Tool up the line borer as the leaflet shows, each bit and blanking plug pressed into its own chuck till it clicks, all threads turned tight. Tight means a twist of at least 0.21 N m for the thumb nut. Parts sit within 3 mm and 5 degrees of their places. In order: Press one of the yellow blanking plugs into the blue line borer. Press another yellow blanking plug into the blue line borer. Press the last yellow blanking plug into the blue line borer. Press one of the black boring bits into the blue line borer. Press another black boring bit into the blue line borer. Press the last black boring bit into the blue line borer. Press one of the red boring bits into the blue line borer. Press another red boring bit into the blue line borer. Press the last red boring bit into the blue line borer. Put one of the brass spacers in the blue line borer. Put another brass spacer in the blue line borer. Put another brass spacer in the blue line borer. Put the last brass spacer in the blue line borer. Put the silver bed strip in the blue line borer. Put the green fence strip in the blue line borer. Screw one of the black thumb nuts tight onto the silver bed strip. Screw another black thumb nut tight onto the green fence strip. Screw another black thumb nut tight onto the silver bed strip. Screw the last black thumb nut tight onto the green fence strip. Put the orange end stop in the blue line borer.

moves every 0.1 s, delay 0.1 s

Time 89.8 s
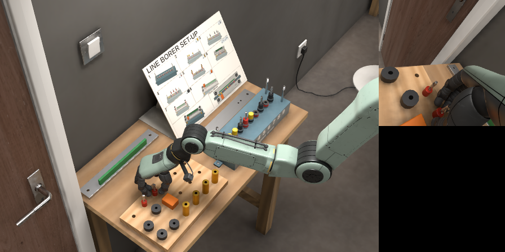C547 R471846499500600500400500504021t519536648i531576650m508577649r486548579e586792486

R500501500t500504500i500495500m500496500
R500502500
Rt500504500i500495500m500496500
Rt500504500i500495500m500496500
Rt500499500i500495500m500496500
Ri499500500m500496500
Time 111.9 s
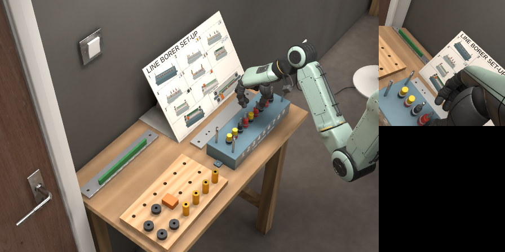C547 R548812561498600501406498535026t519533649i531579650m508578650r486548580e616799491

R473501456500505500500
R473500456500505500500
R473501457499506500500
R474503459499506500500
R475508461500506500500
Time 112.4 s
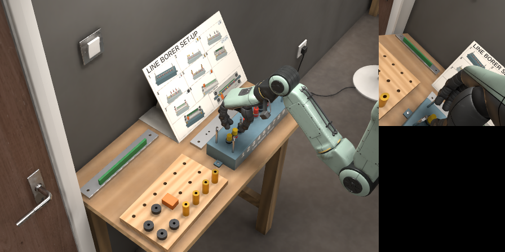C547 R533812536499600501411499546026t519533649i531579650m508578650r486548580e620800481

R476515461500506500500
R479525464499505500500
R483536472
R487542480
R493541489
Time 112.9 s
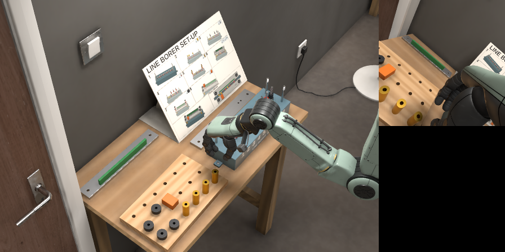C547 R521823516501600501416500554026t519533649i531579650m508578650r486548580e624800478

R497535495
R500525499
R501514500
R500506500
hold
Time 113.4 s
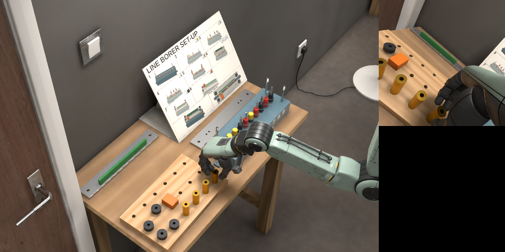C547 R519839513500600500416500554026t519533649i531579650m508578650r486548580e628800477

R500500501
hold
Rt500504500i500496500m500497500
R501501501t500505500i500494500m500495500
Rt500505500i500494500
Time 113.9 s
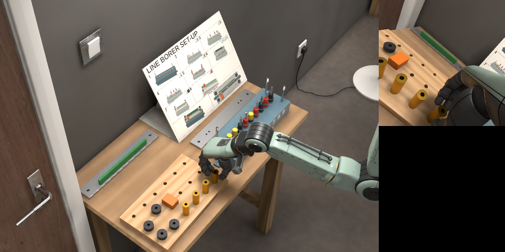C547 R519840513500600500416500554024t519534649i531578650m508578650r486548580e628800477

Rt500505500i500494500m500495500
Rt500500499i500499500m500495500
Rt500499500m500495500
Rt500503499i500496499m500500499
Rt501509499i499494499m500500499r500500499
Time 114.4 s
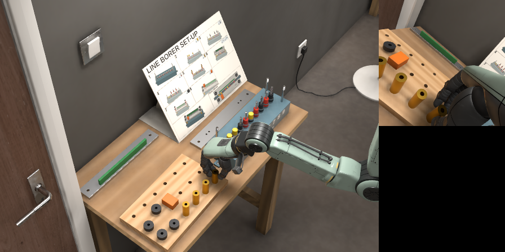C547 R519840513500600500416500554016t519537649i531573651m508570650r486548580e628800476

Rt501510498m500500499r500500496
Rt501507499i499496499
Rt501507498i499495498m500498499r500500496
R500499500t501508498i499494498r500500497
R500497500t501509497m500497499r500500497
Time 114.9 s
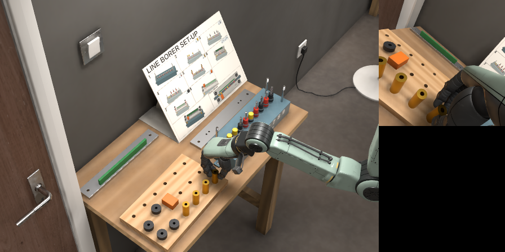C547 R519840513500600500416500554014t519539649i531572651m508571649r486548575e628800476

R500495500r500501497
R500494500i499493498r500501497
R500493500t502508498r500501497
R500488500
R500481500t502510498r500501498
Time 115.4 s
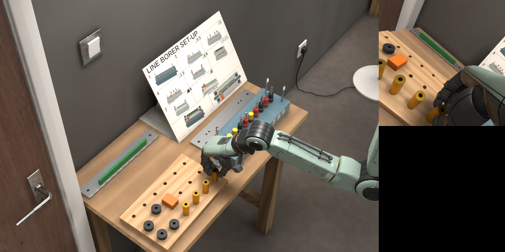C547 R519838513500600500416500554013t519539648i531572651m508571649r486550570e628800477

R500471502t502511497i498492497m500497499r500501498
R502459505500500499500t502512497r500501498
R505452510r500501499
R509453517
R514459526
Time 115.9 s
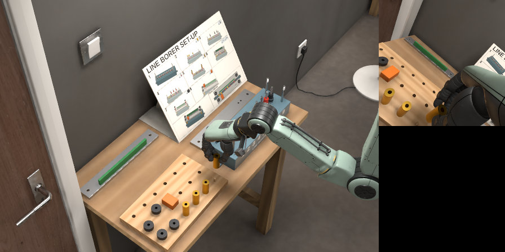C547 R520820515500600501416500554012t519540649i531572650m508570649r486551567e622800478

R518467535
R521476541
R523485544
R525493546
R525497547
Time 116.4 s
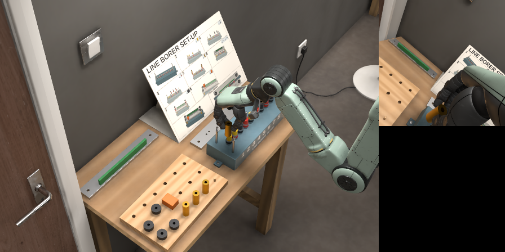C547 R530804535500600500416500554012t519540649i531572650m508570649r486551567e614799484

R525499546
R524500546
R524500546
R524499546
R525499546
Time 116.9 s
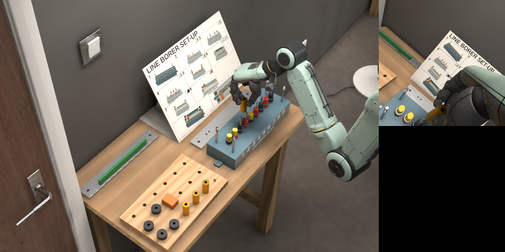C547 R544803561500600500416500554012t519540649i531572650m508570649r486551567e612798494

R525499546
R524499546
R524499546501501500500
R524500546
R524500545
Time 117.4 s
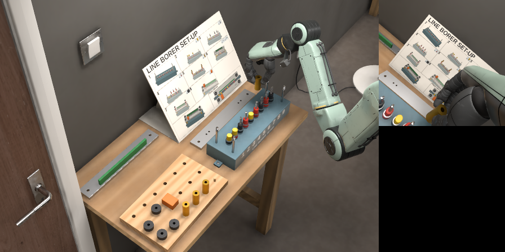C547 R557803587500600500416500554012t519540649i531572650m508570649r486551567e611794509

R522502539
R517509530
R510514519
R504515508
R501511502
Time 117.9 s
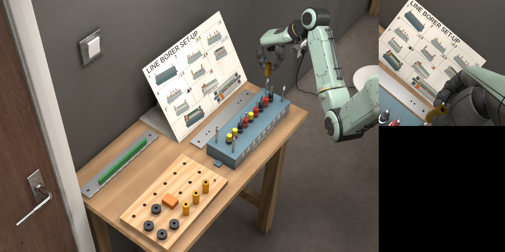C547 R567807607500600500416500554012t519540649i531572650m508570649r486551567e613790521

R500505499
hold
hold
hold
R500500499501500501500
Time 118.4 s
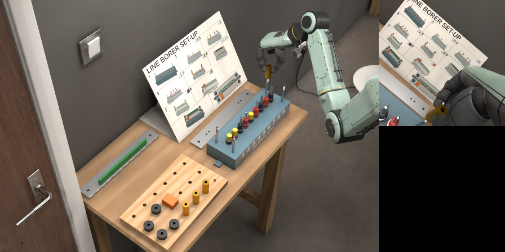C547 R567810607500600500416500554012t519540649i531572650m508570649r486551567e614790520

R501501499502500502500
R501504499
R500505500
R500506500
R500506500
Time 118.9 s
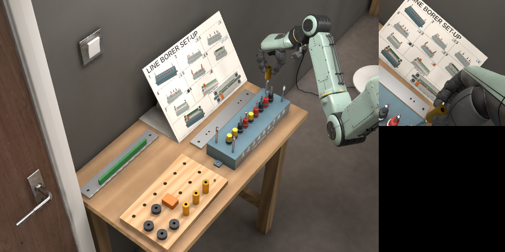C547 R567812607498600502416497554012t519540649i531572650m508570649r486551567e614791518

R500504499
hold
hold
hold
R500509500
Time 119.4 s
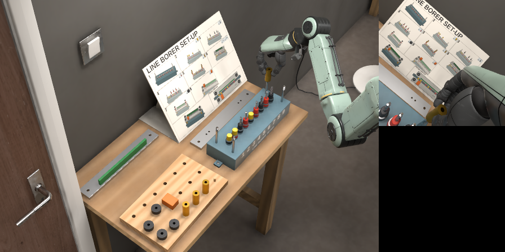C547 R567814607498600502416497554012t519540649i531572650m508570649r486551567e615792517

R500519500
R500525500
R500527500
R500524500
R500519500
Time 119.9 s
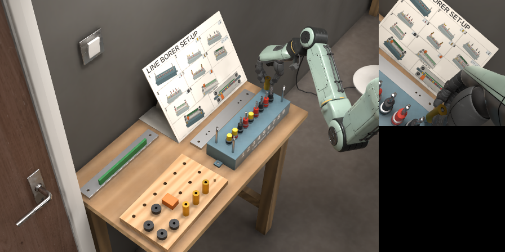C547 R567826607498600502416498554012t519540649i531572650m508570649r486551567e615793514

R500513500
R500509499
hold
Ri499490497
hold
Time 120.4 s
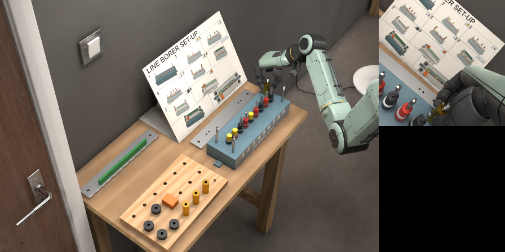C547 R567831607498600502416497554012t519540649i531572650m508570649r486551567e616794512

hold
Rt501506499i499496499m500499500
Rt500501500i499500500m499500500
Rt500499500i499501500m500501500
R500500500
Rt500499500i500501500m501501500
Rt500499500m500502500
Rt500495500i500505500m500506500r500500501
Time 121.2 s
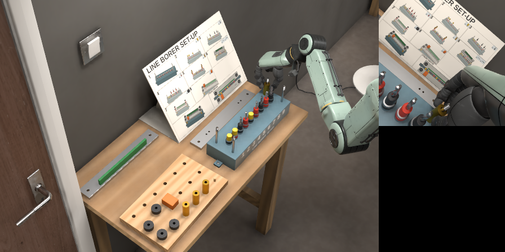C547 R567831607498600502416497554016t519538649i531574651m508572650r486551567e616794512

Ri500505499m500506500r500498506
Rt501497500r500499506
Rr500499507
R500498500m500501500r500499506
R500488500r500499505
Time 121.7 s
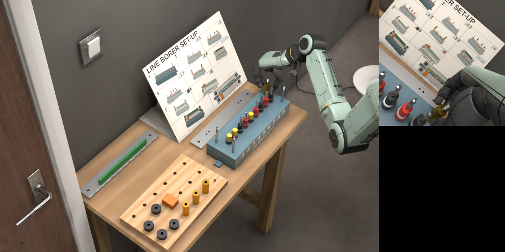C547 R567831607498600502416497554026t520533649i531579650m508578650r486550575e616794512

R500476499r500499503
R499468498
R497466495i500499500
R490476482499501500500
R482489469499502500500
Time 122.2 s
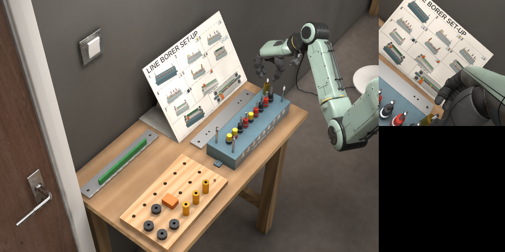C547 R566816605498600503416497555026t520533649i531579650m508579650r487548579e615793514

R477497459499503500500
R474500453499503500500
R473501451499503500500
R473500452499503500500
R474500453499503500500
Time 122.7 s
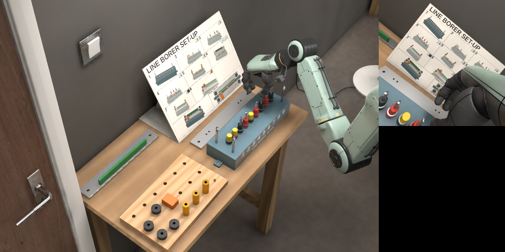C547 R553815580499600502420498560026t520533649i531578650m508579650r487548579e614797499

R474501452499503500500
R473501452500503500500
R473500452500503500500
R473500452499503500500
R473500452498503500500
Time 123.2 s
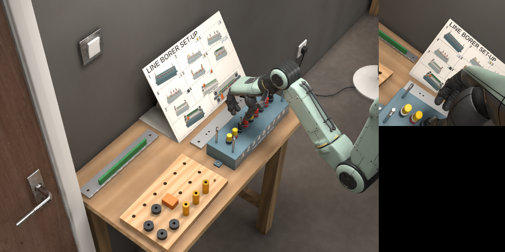C547 R539815553500600502424498565026t520533649i531578650m508579650r487548579e618799484

R474500453499503500500
R475500454499503500500
R474500454499503500500
R474501455499503500500
R474504455499504500500
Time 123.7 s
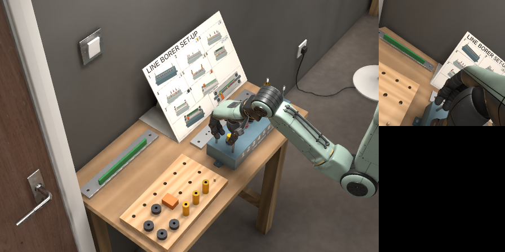C547 R525815527500600501428499570026t520533649i531578650m508579650r487548579e619800480

R475510454498505500500
R477522459
R480533465499501500500
R487540476
R493542488
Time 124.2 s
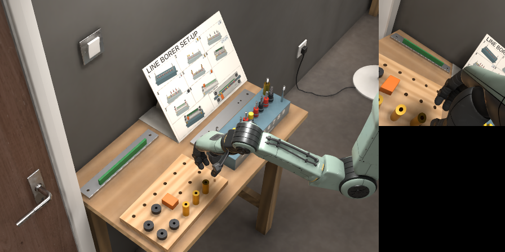C547 R513826504501600501433500574026t520533649i531578650m508579650r487548579e616799479

R497534495
R500523499
R501512501
R501504501
hold
